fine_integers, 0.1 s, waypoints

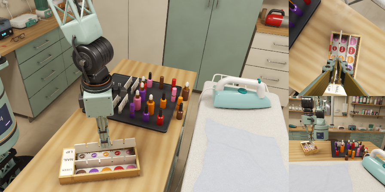R 666 -34 98, 3 2 -100, 45 -89 0, 2. Camera 956 -569 729, -22 78 -58, 95 30 4
66641,-3445,9769,-30478,-7220,-586,248

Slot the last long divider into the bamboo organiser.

66628,-3571,8427,-30495,-7260,-612,1
